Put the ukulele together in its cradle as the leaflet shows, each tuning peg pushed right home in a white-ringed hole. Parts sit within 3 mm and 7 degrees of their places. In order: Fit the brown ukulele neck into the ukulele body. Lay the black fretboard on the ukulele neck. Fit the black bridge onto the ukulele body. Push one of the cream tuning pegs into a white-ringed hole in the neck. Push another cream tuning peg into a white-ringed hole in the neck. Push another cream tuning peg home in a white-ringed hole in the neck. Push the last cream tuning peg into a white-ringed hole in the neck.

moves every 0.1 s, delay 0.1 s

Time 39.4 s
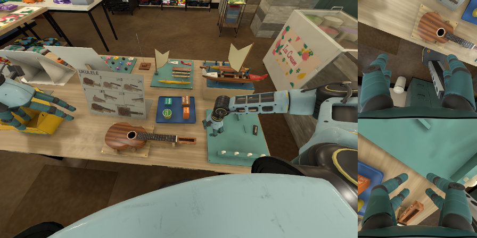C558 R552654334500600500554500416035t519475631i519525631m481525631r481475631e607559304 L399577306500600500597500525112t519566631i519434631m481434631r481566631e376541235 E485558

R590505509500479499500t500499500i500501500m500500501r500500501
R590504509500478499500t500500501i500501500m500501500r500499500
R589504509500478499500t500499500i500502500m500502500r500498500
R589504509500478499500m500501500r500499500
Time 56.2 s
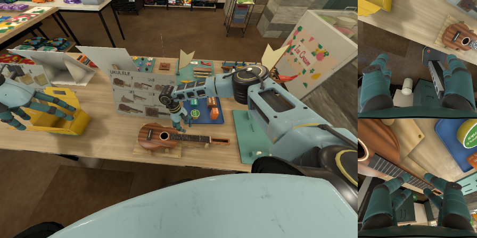C558 R519646335543588479565486575026t519479631i519521631m481521631r481479631e561562324 L399577306500600500597500525112t519566631i519434631m481434631r481566631e377541235 E485558

R582504508483464485500
R573503506485468487500
R558502505488476490500
R543502503491483492500
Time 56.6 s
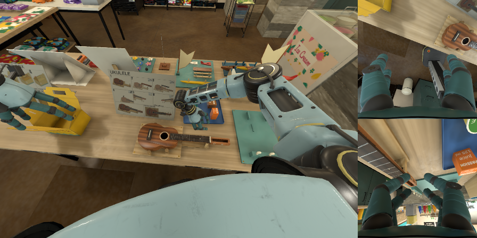C558 R541647337561578484533494594026t519479631i519521631m481521631r481479631e567561324 L399577306500600500597500525112t519566631i519434631m481434631r481566631e377541235 E485558

R526501502495490495500
hold
hold
hold
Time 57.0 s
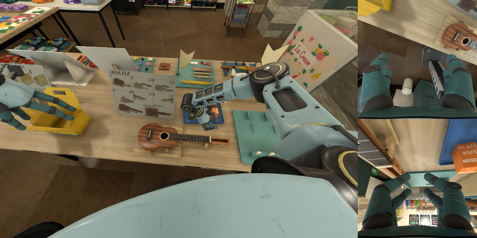C558 R552647338568572488518500598026t519479631i519521631m481521631r481479631e571560323 L399577306500600500597500525112t519566631i519434631m481434631r481566631e377541235 E485558

hold
hold
B496496500
B488488500
B479479500
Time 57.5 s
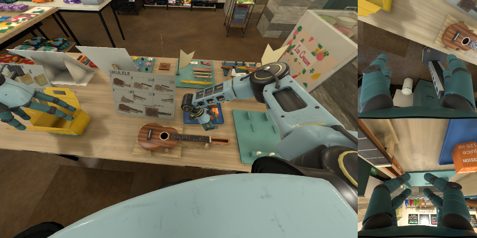C558 R553647338568572488518500598026t519479631i519521631m481521631r481479631e571560323 L399578306500600500597500525112t519566631i519434631m481434631r481566631e377541235 E485558

B471470500
B464463500
B458457500
B454454500
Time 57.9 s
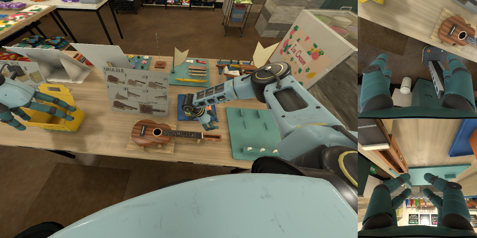C558 R553647338568572488518499598026t519479631i519521631m481521631r481479631e575560321 L400577306500600500597500525112t519566631i519434631m481434631r481566631e380540233 E485558

B452452500
B451451500
B453452500
B456455500
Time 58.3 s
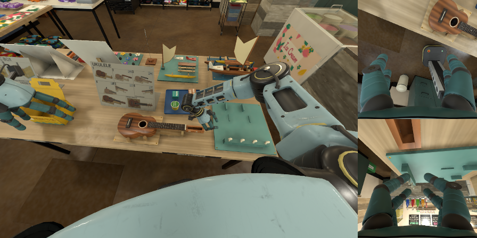C558 R552647338568572488518500598026t519479631i519521631m481521631r481479631e571560323 L399577306500600500597500525112t519566631i519434631m481434631r481566631e377541235 E485558

B461460500
B467467500
B474475500
B482483499
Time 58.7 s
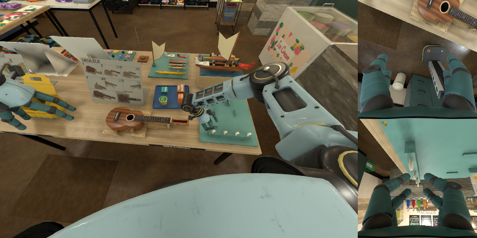C558 R552647339568572488518500598026t519479631i519521631m481521631r481479631e569560324 L399577307500600500597500525112t519566631i519434631m481434631r481566631e375541236 E485558

B491491500
hold
hold
hold
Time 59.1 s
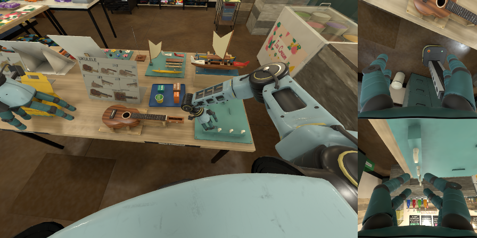C558 R552647339568572488518500598026t519479631i519521631m481521631r481479631e570560324 L399577307500600500597500525112t519566631i519434631m481434631r481566631e376541236 E485558

hold
hold
hold
hold
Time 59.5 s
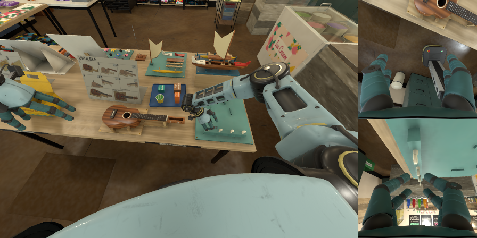C558 R552647338568572488518500598026t519479631i519521631m481521631r481479631e571560323 L399577306500600500597500525112t519566631i519434631m481434631r481566631e377541235 E485558

hold
hold
hold
hold
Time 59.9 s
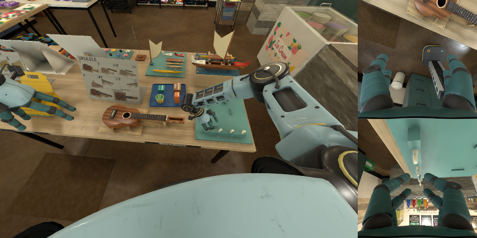C558 R552647338568572488518500598026t519479631i519521631m481521631r481479631e571560323 L399578306500600500597500525112t519566631i519434631m481434631r481566631e377541235 E485558

hold
hold
hold
hold
hold
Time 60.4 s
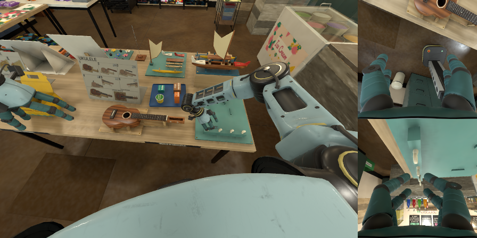C558 R552647338568572488518500598026t519479631i519521631m481521631r481479631e571560323 L399577306500600500597500525112t519566631i519434631m481434631r481566631e377541235 E485558

R500500499
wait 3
R499506498
R497512497
R496518497
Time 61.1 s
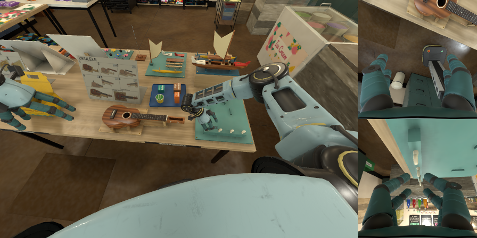C558 R552648338568572488518500598026t519479631i519521631m481521631r481479631e571560323 L399577306500600500597500525112t519566631i519434631m481434631r481566631e377541235 E485558

R497520498
R498519498
R499516499t500504500i500495500m500495500r500505500
R500512498
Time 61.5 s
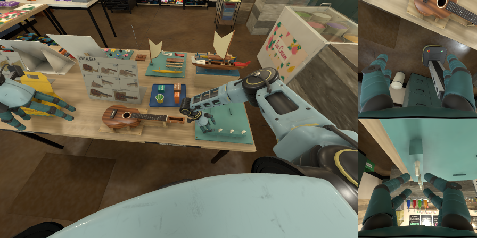C558 R551654338569572487518500598026t519479631i519521631m481521631r481479631e567564323 L399577306500600500597500525112t519566631i519434631m481434631r481566631e377541235 E485558

R501507499i500495500m500495500
Rt500504500i500495500m500495500r500505500
Rt500504500i500495500m500495500r500505500
Ri500495500m500495500
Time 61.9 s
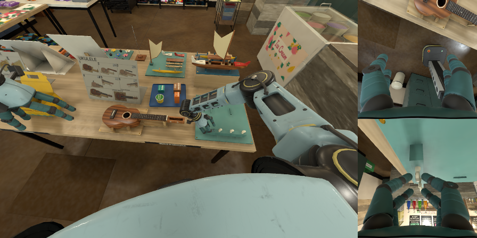C558 R551657338568572488518500598015t519484631i519515631m481515631r481485631e566566323 L399577306500600500597500525112t519566631i519434631m481434631r481566631e377541235 E485558

Rt500504500i500495500m500495500r500505500
R501500499t500504500i500495500m500495500r500505500
Ri500495500m500495500r500505500
Rt500499500i500499500m500495500r500505500
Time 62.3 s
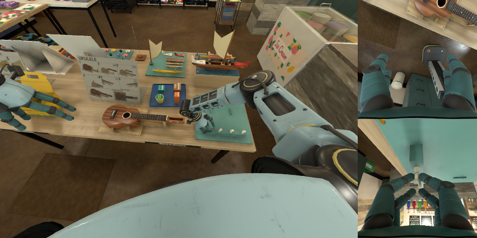C558 R551657338568572488518500598006t519488631i519510631m481509631r481490631e566566323 L399577306500600500597500525112t519566631i519434631m481434631r481566631e377541235 E485558

R501499499m500495500r500505500
R501492499t500502499i500495498m500497498r500502499
R501483499t500506498i500490496m500493496r500506496
R500473499t500508498i500488495m500491495r500509495
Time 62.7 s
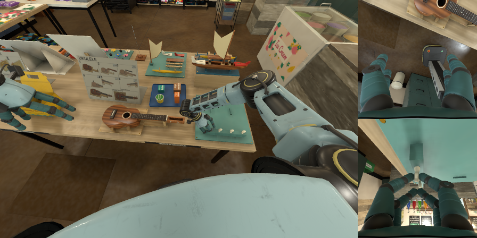C558 R551656337568572488518500598006t519487631i519509631m481506631r481493631e566566323 L399577306500600500597500525112t519566631i519434631m481434631r481566631e377541235 E485558

R498467499501501501500
R488468497509506505500t500506498
R476474495519512509500
R464485493529518514500
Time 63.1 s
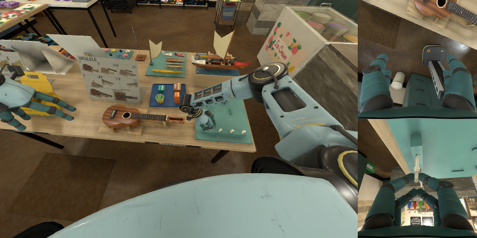C558 R549647337566574490521496598004t519489631i519508631m481505630r481493630e570560323 L399577306500600500597500525112t519566631i519434631m481434631r481566631e377541235 E485558

R458496492535521517500
R455504491539523520500
R455509491540524520500
R455511490540524521500
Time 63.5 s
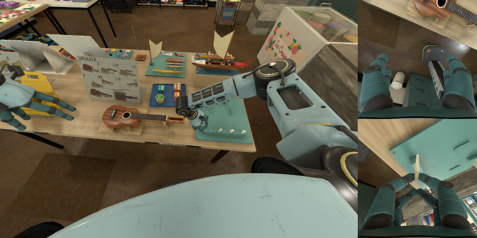C558 R535645336551585507544466583004t519489631i519508631m481505630r481493630e572557324 L399577306500600500597500525112t519566631i519434631m481434631r481566631e377541235 E485558

R455511490541524521500
R455512490541523521500
R454513490541523521500
R454516490540522521500
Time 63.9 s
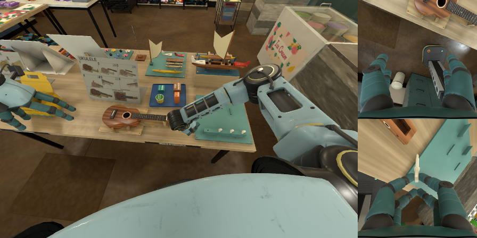C558 R521649334538586535571449548004t519489631i519508631m481505630r481493630e566561324 L399577306500600500597500525112t519566631i519434631m481434631r481566631e377541235 E485558

R454519490539522521500
R458523491536520519500
R463527492531517516500
R472530493524512512500
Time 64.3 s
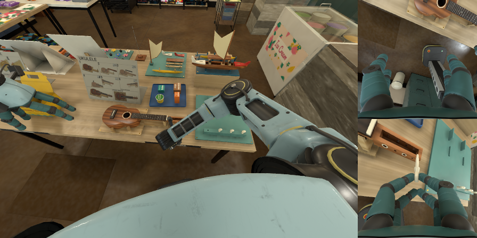C558 R507655332533574559588454508004t519489631i519508631m481505630r481493630e552572321 L399577306500600500597500525112t519566631i519434631m481434631r481566631e377541235 E485558

R480530494517508508500
R489525496
R496518498
R500511499
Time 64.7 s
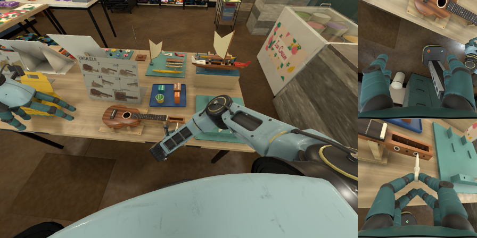C558 R500663331533565569592462491004t519489631i519508631m481505630r481493630e541583314 L399577306500600500597500525112t519566631i519434631m481434631r481566631e377541236 E485558

hold
hold
hold
hold
hold
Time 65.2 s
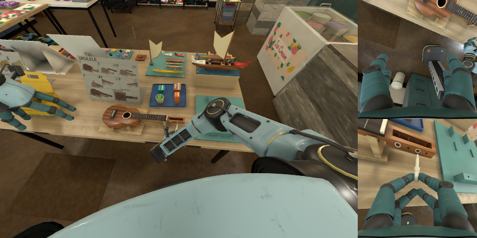C558 R500665331533564569592462491004t519489631i519508631m481505630r481493630e540584312 L399578306500600500597500525112t519566631i519434631m481434631r481566631e377541236 E485558

R501499499
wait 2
R503498503499498501500
R504498506499497501500
R505498509499497500500
R504498509499498500500
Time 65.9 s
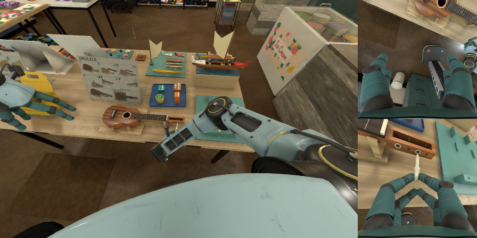C558 R500665332531565569593463494004t519489631i519508631m481505630r481493630e541584313 L399578306500600500597500525112t519566631i519434631m481434631r481566631e377541236 E485558

R503499510
R502499510
R502499512
R502499514
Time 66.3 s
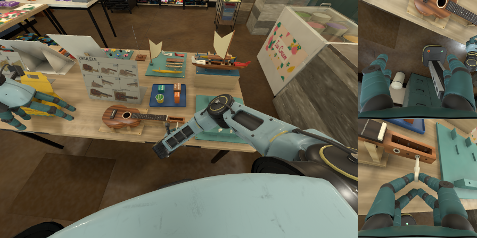C558 R501665335530566569593462495004t519489631i519508631m481505630r481493630e543582314 L399578306500600500597500525112t519566631i519434631m481434631r481566631e377541235 E485558

R503499515
R503499515
R502499512
R502500509
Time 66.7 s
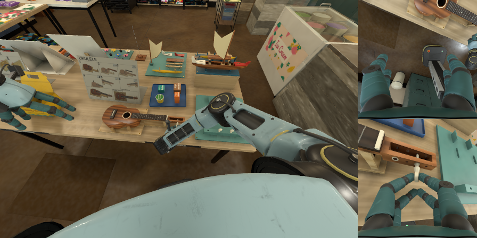C558 R501665340530566569593462495004t519489631i519508631m481505630r481493630e544581315 L399577306500600500597500525112t519566631i519434631m481434631r481566631e377541235 E485558

hold
hold
R501499500
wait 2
R501500500t500503499i500495498m500496498r500504498
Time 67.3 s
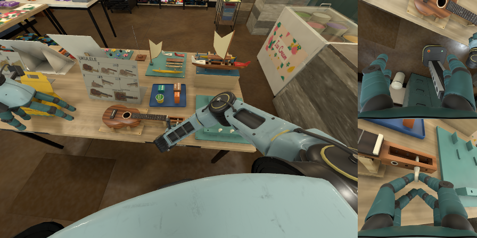C558 R502665342530566569593462495004t519489631i519508631m481505630r481493630e544581315 L399577306500600500597500525112t519566631i519434631m481434631r481566631e377541235 E485558

R501500501t500499500i500499500m500501500r500501500
Rt500498500i500502500m500502500r500498500
R501498500t500496500i500504500m500504500r500496500
R498492497t500490500i500513499m500513500r500488500
R497483494499499499500t500490500r500488500
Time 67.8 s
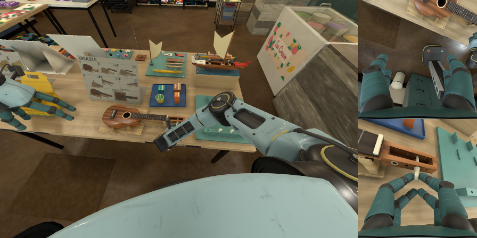C558 R501665342530566569593462495010t519486631i519511632m481508631r481491630e544581316 L399577306500600500597500525112t519566631i519434631m481434631r481566631e377541235 E485558

R502471491494496497500t500495500i500509499m500511500
R512462489487493493500i500503500
R532465491477487488500
R550472494469482484500
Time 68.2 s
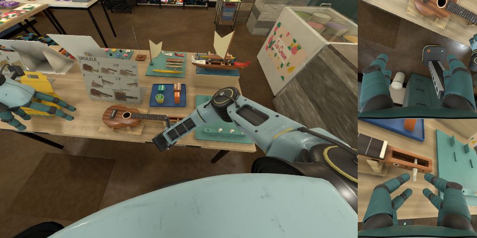C558 R502658340530568567592460500027t519479631i519521631m481520631r481481630e547576318 L399578306500600500597500525112t519566631i519434631m481434631r481566631e377541235 E485558

R563480497464479481500
R567485498461478480500r500499500
R567487498460478479500
R565489498459478479500
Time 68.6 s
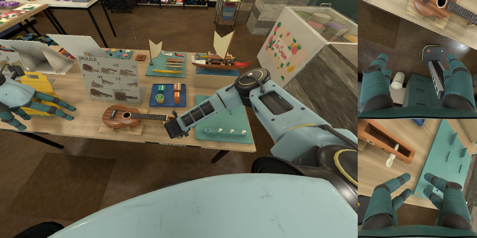C558 R521650338533584543577450539026t519479631i519521631m481521631r481480630e568561324 L399577306500600500597500525112t519566631i519434631m481434631r481566631e377541235 E485558

R565489498459477479500
R565490499459477479500
R566491499459477480500
R566493499460478480500e520497494
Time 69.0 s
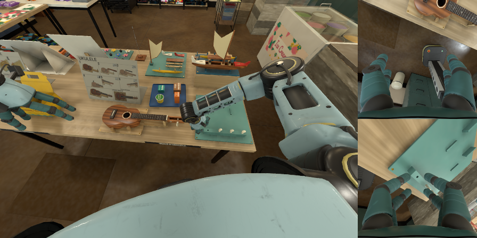C558 R538647337544588518555458572026t519479631i519521631m481521631r481479631e577555323 L399577306500600500597500525112t519566631i519434631m481434631r481566631e377541235 E485558

R564496498462480481500e516505494
R559501498466482482500e511509495
R549508498472485485500
R537514498480489489500
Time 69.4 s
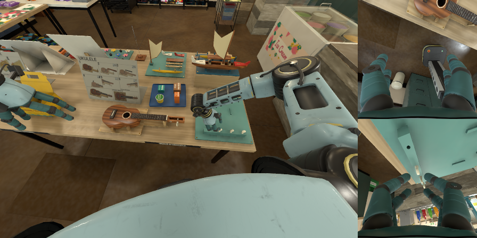C558 R558646336560580495529484594026t519479631i519521631m481521631r481479631e583555320 L399577306500600500597500525112t519566631i519434631m481434631r481566631e377541235 E485558

R523515498488493493500
R512513499
hold
R502504499
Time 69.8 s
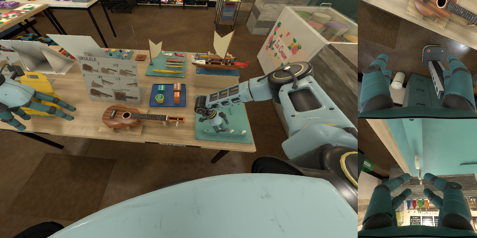C558 R568650336568572487519500598026t519479631i519521631m481521631r481479631e582559320 L399577306500600500597500525112t519566631i519434631m481434631r481566631e377541235 E485558

hold
hold
hold
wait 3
R501506500e499508499
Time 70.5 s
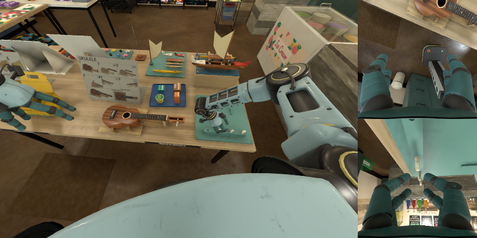C558 R568651336568572487518500598026t519479631i519521631m481521631r481479631e582559320 L399577306500600500597500525112t519566631i519434631m481434631r481566631e377541235 E485558

R500511500e498514498
R501515500499500500500e498517497
R500515499t500504500i500495500m500496500r500504500e496514498
R501512499
